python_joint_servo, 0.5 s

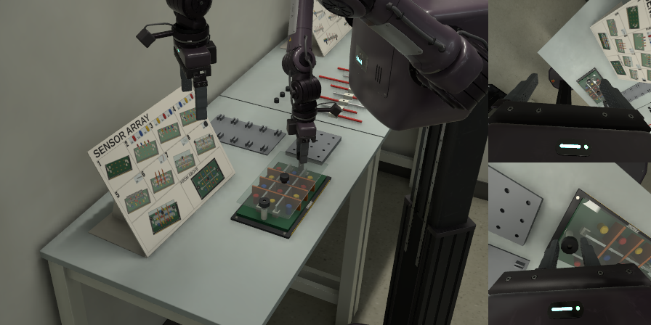R joints 21 93 -95 129 -19 -34 111, 133 -334 926, 0 1 -100, 17 99 1, 37. L joints 131 1 -117 74 -78 46 159, 512 -12 1336, 0 0 -100, 0 -100 0, 110. Torso joints 935. Base. Camera 764 1111 1967, -25 -79 -56, -95 30 0
right.servo_j([0.367, 1.621, -1.661, 2.247, -0.331, -0.596, 1.930])
right.gripper.move(0.037)
left.servo_j([2.284, 0.010, -2.040, 1.295, -1.359, 0.805, 2.769])
left.gripper.move(0.110)
torso.move(0.935)
base.move(0.000, 0.000, 0.000)

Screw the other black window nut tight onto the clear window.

right.servo_j([0.321, 1.615, -1.610, 2.247, -0.348, -0.604, 0.785])
